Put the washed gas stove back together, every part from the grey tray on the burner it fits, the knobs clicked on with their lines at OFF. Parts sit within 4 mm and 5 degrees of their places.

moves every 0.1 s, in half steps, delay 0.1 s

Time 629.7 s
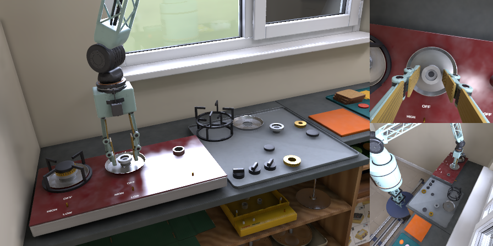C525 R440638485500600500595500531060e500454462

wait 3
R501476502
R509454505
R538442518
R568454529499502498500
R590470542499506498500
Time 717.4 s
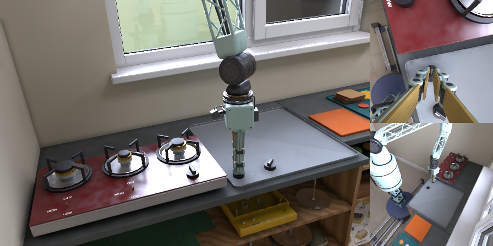C525 R535652480500600500503500600010e517452493

R485418494500506500500
R467410489500510500500
R445420478499520498500
R427442472499530498500
R419466471499538498500
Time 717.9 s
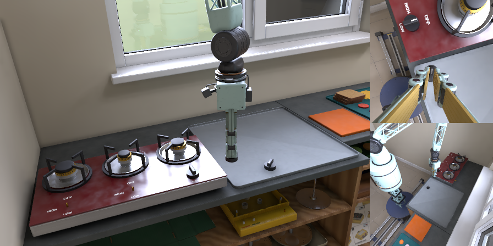C525 R527632477500600501514499599010e522432482

R417476473500540500500
R419482471500540503500
R420486473500538503500
R421488474500538503500
R423488476501536502500
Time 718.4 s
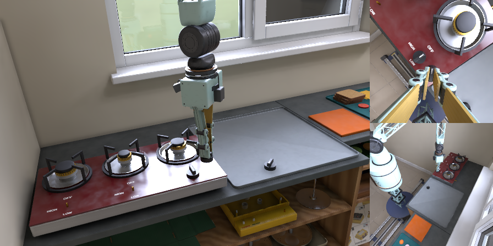C525 R507628469500600500547500588010e517425466

R419488474500536500500
R417490473500540500500
R416494471501542502500
R419496469500540503500
R419496469500540503500
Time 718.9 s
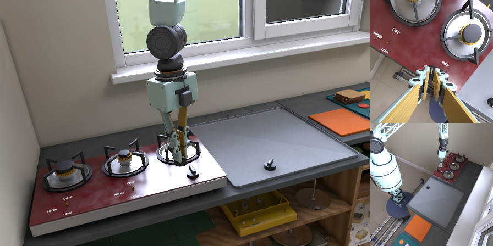C525 R487625462501600500574499567010e512426454

R418498470500540503500
R416500468500540503500
R413504468500538503500
R409516466500530503500
R408528465500520503500
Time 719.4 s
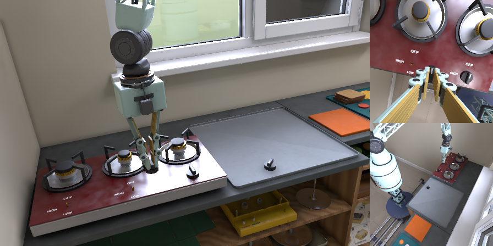C525 R465625454502600500593498537010e506430443

R427538472499512506500
R457542483499504506500
R485532494
hold
hold
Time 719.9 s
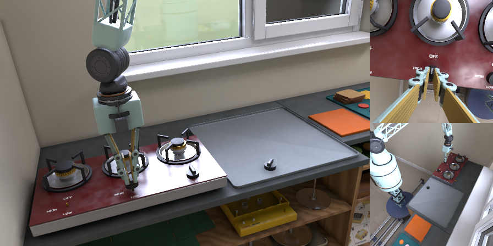C525 R452634449500600500595500531010e498441438

hold
R500504500
R500506500
R500508500
R500510500
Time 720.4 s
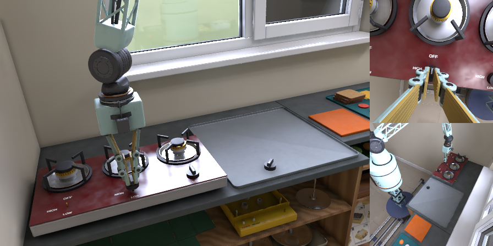C525 R452634449500600500595500531010e498441439

R500512500
R500514500
R500514500
R500512500
hold
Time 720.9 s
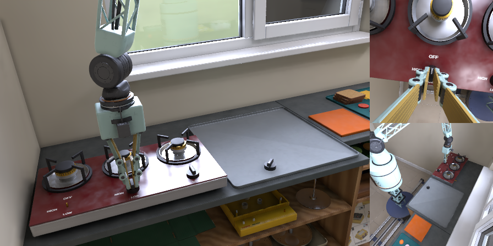C525 R452638449500600500595500531010e497445439

R500502500
hold
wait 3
R500510500
R500518500
R500526500
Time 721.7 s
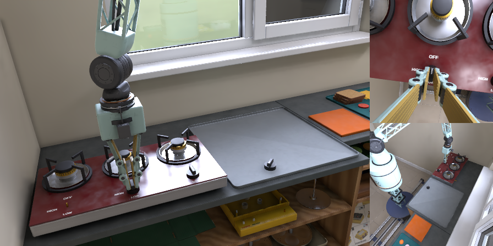C525 R452638449500600500595500531010e497445439

R500532500
hold
hold
R500516500
R500500500
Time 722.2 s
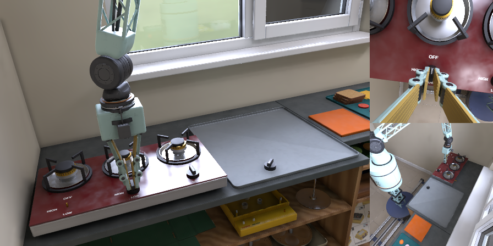C525 R452638449500600500595500531010e497445439

R500498500
hold
hold
R499496498500500500513
hold
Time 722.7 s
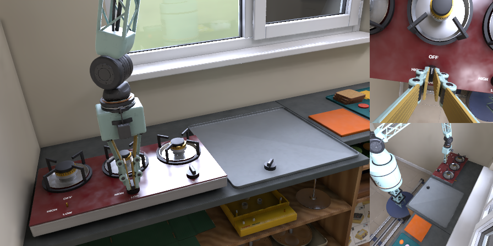C525 R452638449500600500595500531010e497445439

hold
hold
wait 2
R504478502
R512456505
R541444515500496500500
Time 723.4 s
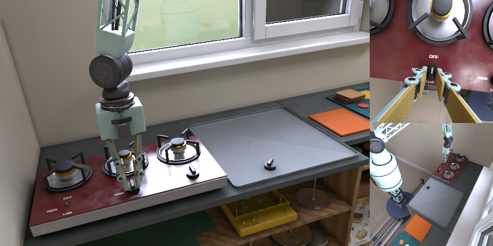C525 R452637449500600500595500531023e497443439

R570454525500490500500
R587472532499478498500
R585486530500468497503
R574498527500462497500
R563502523500460497500
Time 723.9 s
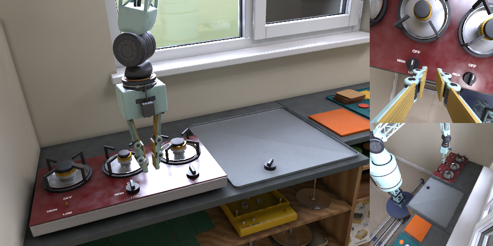C525 R469627455499600500590501544024e506430445

R558502519500460497500
R555506519500460497500
R555504519500460497500
R555504519500460497500
R555506519500460497500
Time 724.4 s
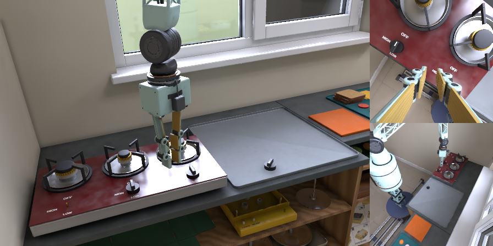C525 R484627460499600500568501573027e510427452

R555504519500460497500
R555504519500460497500
R555504519500460497500
R555504519500460500500
R554504520500460500500
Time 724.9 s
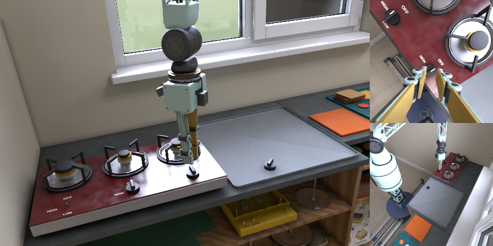C525 R498628465500600500538500593026e513427459

R555504519499460498500
R554504520500460497500
R554502520500460497500
R554502520502460499500
R554504520502460499500
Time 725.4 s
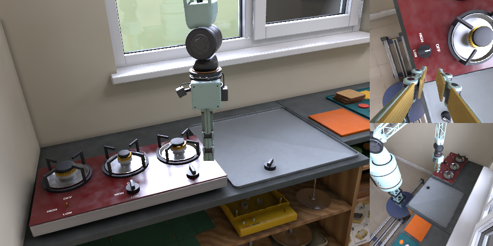C525 R512629470499600499502501600026e517427469

R554504520500460497500
R554504520500460497500
R555504519502460499500
R555504519502460499500
R556504521502460499500
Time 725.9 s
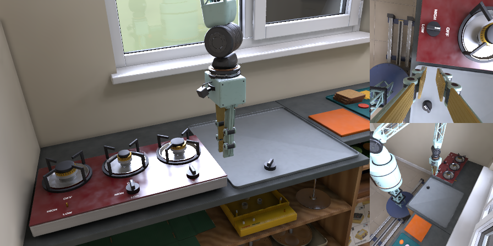C525 R526630475499600500466500594027e522428479

R555506519500462497500
R555506519500462497500
R555506519500460497500
R556506521502460499500
R562510521502460499500
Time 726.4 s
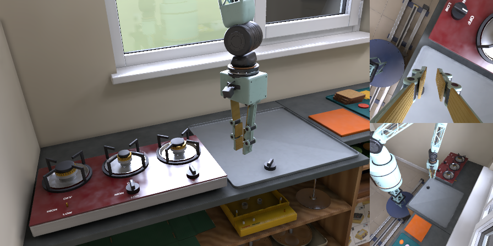C525 R540632481500600500435500576027e529430490

R567514525502462499500
R581528529502470499500
R585540530502478499500
R566546523500488497500
R536544512500496497500
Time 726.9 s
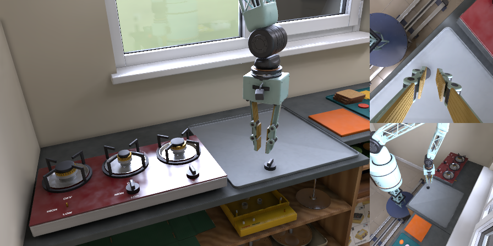C525 R559637487499600500416499554027e539439509

R514528504
hold
hold
hold
R497520500
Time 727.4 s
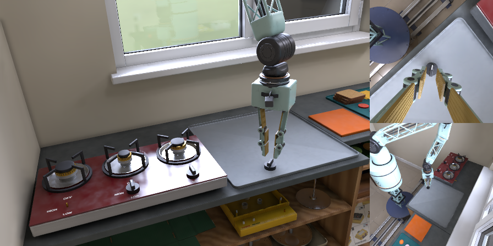C525 R564643489500600500415500552027e540446515

R499536498
R500544500
R500534500500502500473
R500522500
R498512501
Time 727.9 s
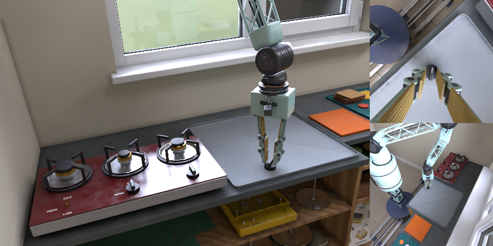C525 R564651489501600500415501553025e537455517

hold
hold
hold
hold
R490482498
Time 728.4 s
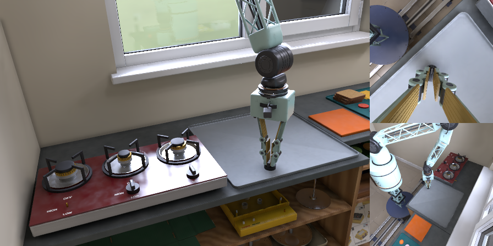C525 R564652489500600500415500553010e537456518

R478460495
R450444490500504500500
R422444487500508500500
R400450487500518500500
R396458485500526500500
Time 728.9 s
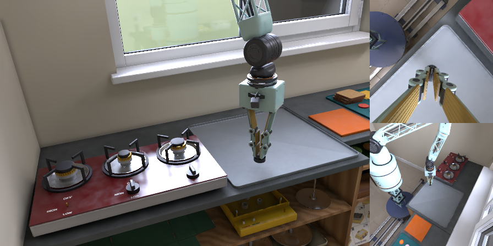C525 R552641487500600500418500557010e533443507

R402470485498534501500
R409478485498536501500
R416480490500538503500
R420482489501540504500
R423482489500540503500
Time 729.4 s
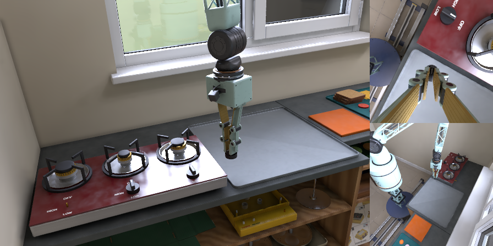C525 R528634483502600500439501580010e524432486

R422482487500538503500
R420482486500538503500
R419486484500538503500
R419486484501538502500
R421484483501538502500
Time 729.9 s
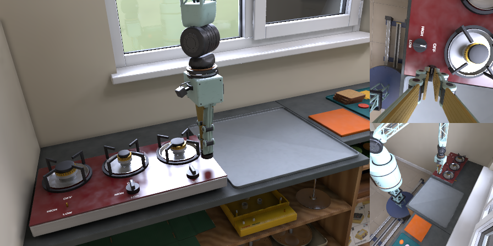C525 R508630479500600499470501596010e519428474

R419484481501538502500
R420488479501540502500
R420490476501540502500
R422490472500540503500
R424490472500538503500
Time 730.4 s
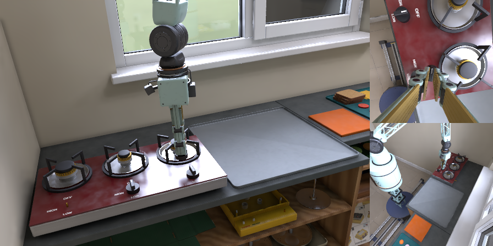C525 R487626473501600500505499600010e514427462

R423492473500538503500
R422492472500540503500
R422492469500540503500
R423494468500538503500
R423494468500538503500
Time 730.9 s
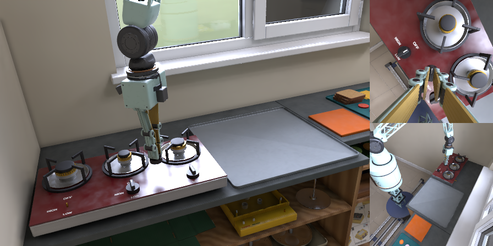C525 R467624466501600501540499592010e509430452

R422496466500540503500
R424496465500540503500
R425498463500538503500
R425498463498538504500
R427498462498538504500
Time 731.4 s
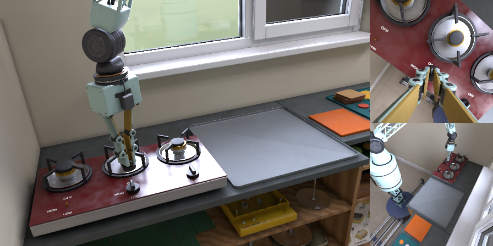C525 R448623457502600500569498572010e503435443

R428500461500538503500
R424502459500538503500
R419502456501538504500
R412506451501534504500
R405512446500530503500
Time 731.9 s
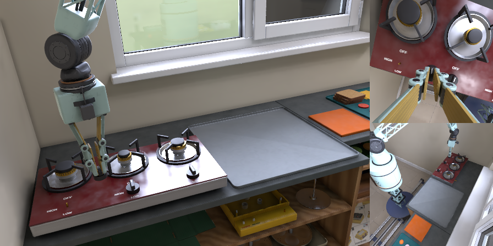C525 R426623445501600500591499542010e495445432

R405524446500522503500
R412534451498514504500
R438544466
R465544483
R486530493
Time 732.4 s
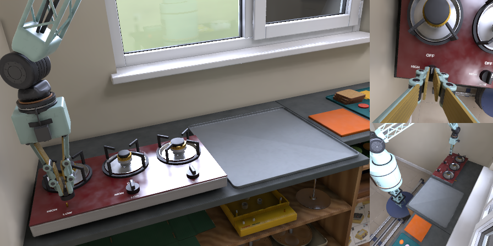C525 R408631435503600500595497531010e488460425

hold
hold
hold
R500504500
R502506499
